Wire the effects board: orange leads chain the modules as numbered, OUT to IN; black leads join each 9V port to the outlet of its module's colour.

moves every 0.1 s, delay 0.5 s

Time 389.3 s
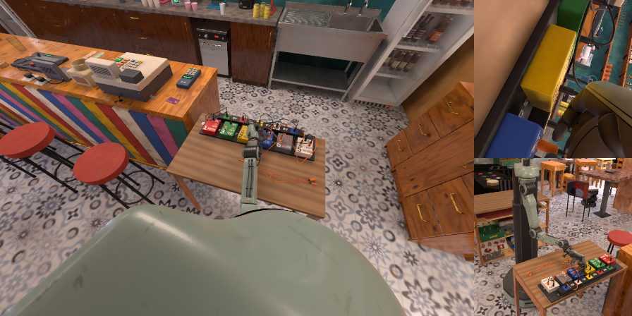C557 R541673414573535559438497578009t523536628i524576630m508552590r487548580e514658272 E538557

Rt500505500
Rt500505500i500495500
Rt500504500i501495500
Rt500498500i501495500
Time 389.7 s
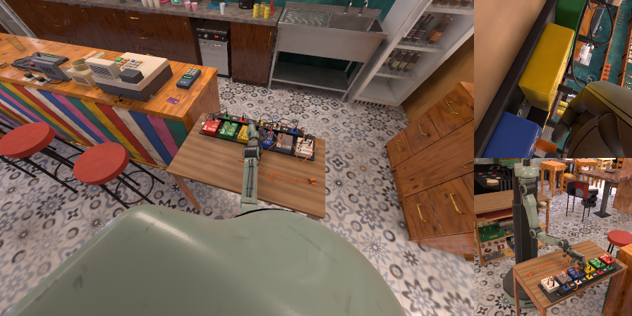C557 R541672414573535559438497578007t522538628i524574630m507553589r487548580e514658273 E538557

Rt501503497i501496497
Rt502513492i503488491m500500497r500500497
Rt503523487i504481486m500500496r500500496
Rt503524486i504480486
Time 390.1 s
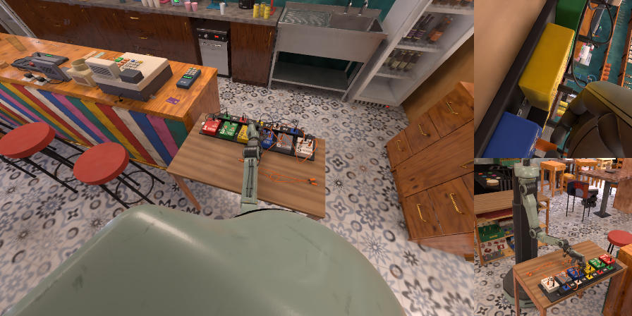C557 R541672414573535559438497578001t522541629i524569631m508552589r487548580e514658273 E538557

Rt503524486i503478485m500500496r500500497
Rm500500496r500500497
Rm500500496r500500497
Rt504524486m500500496r500500497
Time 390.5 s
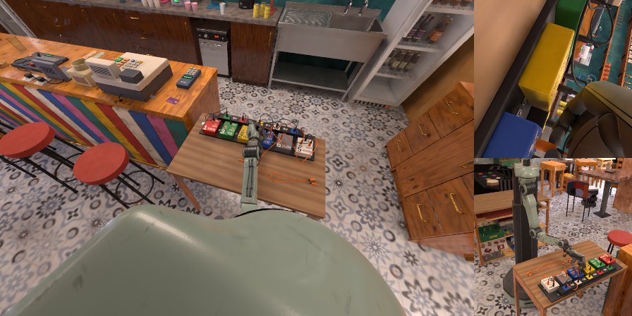C557 R541672414573535559438497578000t523542627i527567630m508553587r487548578e514658273 E538557

Rm500500496r500501497
R500500500
R500501500i505478485m500501497r500501497
R500502499
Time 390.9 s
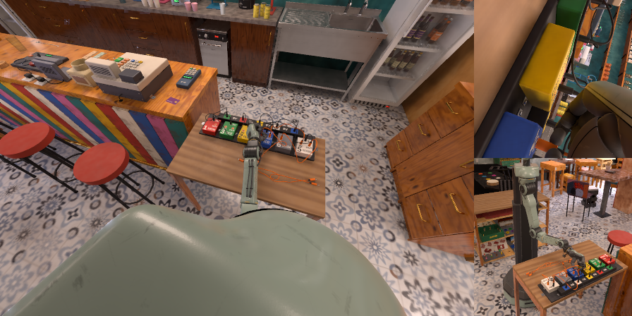C557 R541673414573535559438497578000t522543628i525567630m508553582r487548574e514658273 E538557

R500505499
R500507499r500502499
R500510499
R501513499
